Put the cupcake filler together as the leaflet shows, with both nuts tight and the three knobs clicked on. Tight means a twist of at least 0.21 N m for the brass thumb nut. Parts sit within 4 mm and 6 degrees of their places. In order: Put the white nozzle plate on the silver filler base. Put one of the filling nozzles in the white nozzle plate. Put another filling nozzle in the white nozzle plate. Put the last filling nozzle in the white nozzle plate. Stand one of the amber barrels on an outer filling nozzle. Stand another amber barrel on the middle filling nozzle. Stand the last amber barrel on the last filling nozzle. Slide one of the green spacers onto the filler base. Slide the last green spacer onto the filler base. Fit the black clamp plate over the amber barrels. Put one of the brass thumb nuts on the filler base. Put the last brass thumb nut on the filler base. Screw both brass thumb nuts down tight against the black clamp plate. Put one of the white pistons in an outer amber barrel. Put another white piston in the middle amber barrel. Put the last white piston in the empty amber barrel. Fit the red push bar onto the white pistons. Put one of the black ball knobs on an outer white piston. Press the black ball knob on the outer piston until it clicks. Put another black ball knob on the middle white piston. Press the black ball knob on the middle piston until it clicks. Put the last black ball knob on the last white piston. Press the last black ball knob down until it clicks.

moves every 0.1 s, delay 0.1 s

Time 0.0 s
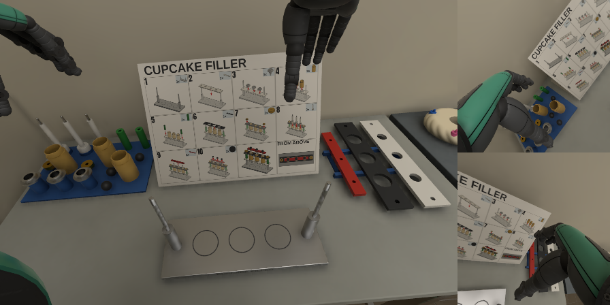C545 R522538330500600501533499594096t515488623i521606624m504606625r487607622l472604602e587510266 L426536326500600500467500406096t515512623i521394624m504394625r487393622l472396602e374545259 E519537

hold
R500496499 L500496499
R500487499e499486496 L500488499e504500509
R499478498501500500500e497475492 L500479499501500500500e506495513
R499473498e497469491 L501473499e505487511
R500478498e497473492 L501477498e505485509
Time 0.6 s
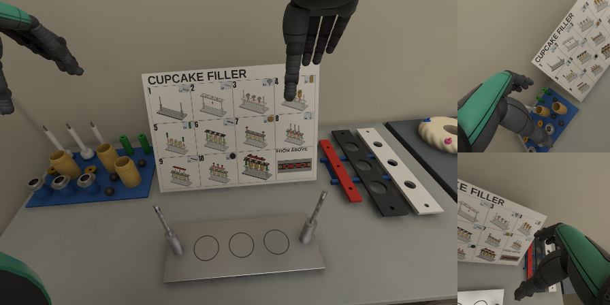C544 R522537331500600502533498594096t515488623i521606624m504606625r487607622l472604602e587511266 L427536328500600501467501405096t515512623i521394624m504394625r487393622l472396602e376550265 E519537

R501482501e497476494 L501481500e505488508
R501490503499500500500e498483496 L501488502e506495508
L501497503499501500500e506502508
R500501501 Le504504505
hold
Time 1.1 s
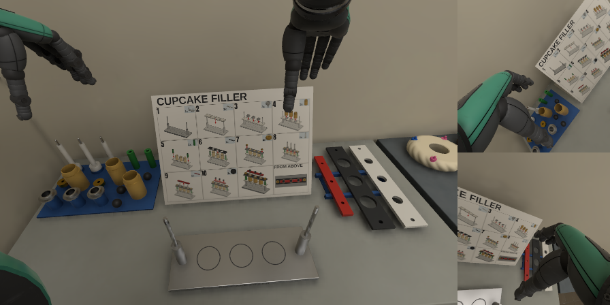C542 R524541335500600501533499594096t515488623i521606624m504606625r487607622l472604602e587510267 L428539332500600500467500406096t515512623i521394624m504394625r487393622l472396602e380555273 E519537

hold
hold
hold
R499500500499499501500
R496503499498498504500
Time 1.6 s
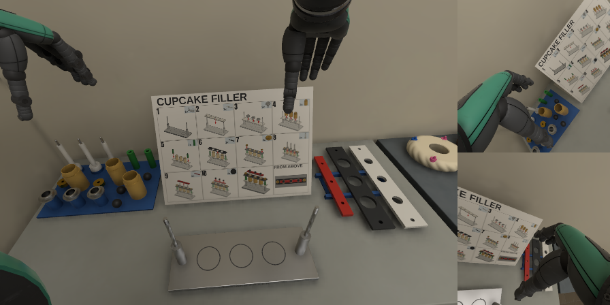C542 R524541335500600501533499594096t515488623i521606624m504606625r487607622l472604602e587510267 L428539332500600500467500406096t515512623i521394624m504394625r487393622l472396602e381555273 E519537

R492506498497497506500
R489508496495495509500e503505500
R485509495494494513500e505506499
R481510493493493516500e508509498
R477508491492492519500e507510499
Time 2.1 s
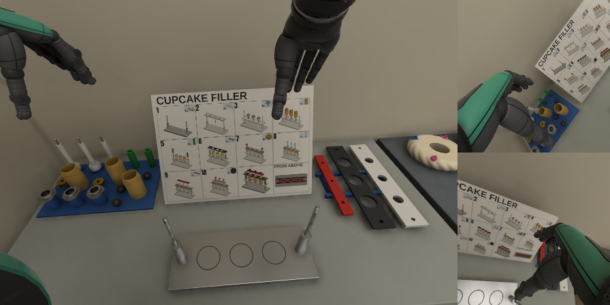C542 R517544333484598492524512596096t515488623i521606624m504606625r487607622l472604602e589512267 L428538332500600500467500406096t515512623i521394624m504394625r487393622l472396602e380555273 E519537

R474506490491492522500e509513499
R472503489490492526500e510516498
R470498487490493529500e509515498
R470490487490494531500e510517497
R471482487489495534500e509516497
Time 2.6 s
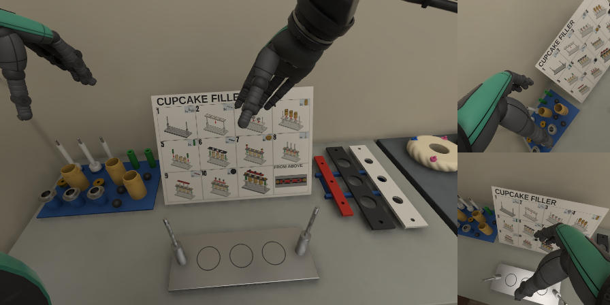C542 R501546327446579471500534594096t515488623i521606624m504606625r487607622l472604602e593519266 L428538332500600500467500406096t515512623i521394624m504394625r487393622l472396602e380555273 E519537

R473474489488497537500e510518496
R478466492488499538500e510519495
R484460495488501539500e509519495
R491454500487504539500e509518494
R500453505485506539500e508521495
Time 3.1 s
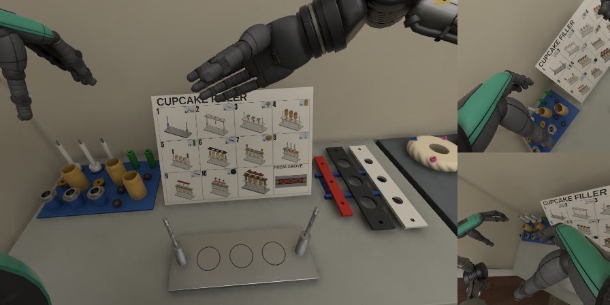C542 R488527322412522459470542586096t515488623i521606624m504606625r487607622l472604602e598529264 L428539332500600500467500406096t515512623i521394624m504394625r487393622l472396602e381555273 E519537

R509454513484508539500e508522494
R518457521482511538500e507521494
R527462528479514537500e507520493
R535472534476516535500e507520492
R541483539474517532500e506520491
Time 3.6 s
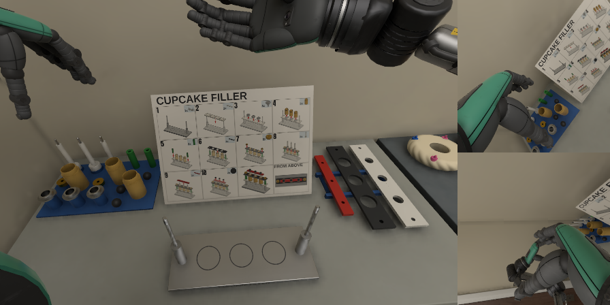C542 R496502333415450481457543579096t515488623i521606624m504606625r487607622l472604602e601538261 L428538332500600500467500406096t515512623i521394624m504394625r487393622l472396602e380555273 E519537

R546496542472517529500e505519491
R548510542469517527500e505518491
R549523542465517525500
R550533540462516523500e506514490
R553541535459515523500e506510490
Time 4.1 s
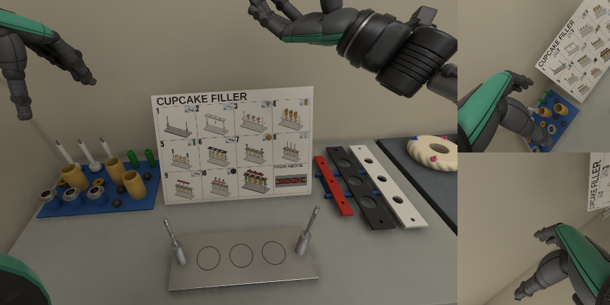C542 R523504357453422541454562564096t515488623i521606624m504606625r487607622l472604602e605547256 L428538332500600500467500406096t515512623i521394624m504394625r487393622l472396602e380555273 E519537

R557549529455515525500e508507488
R563553521453516527500e510502486
R570556510451518530500e512498484
R574556497450520532500
R573552482451523533500
